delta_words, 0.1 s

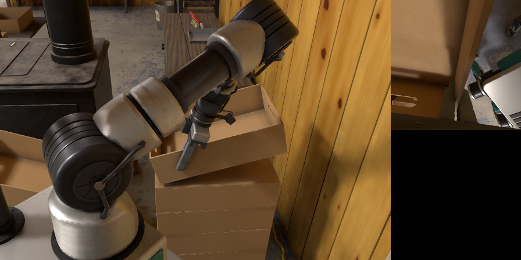R -25 680 859, -33 94 -2, 9 1 -100, 5. Camera 1426, 1 54 84, 100 -3 0

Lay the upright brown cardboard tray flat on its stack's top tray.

R right 1 down 6 tipleft 5 close 4
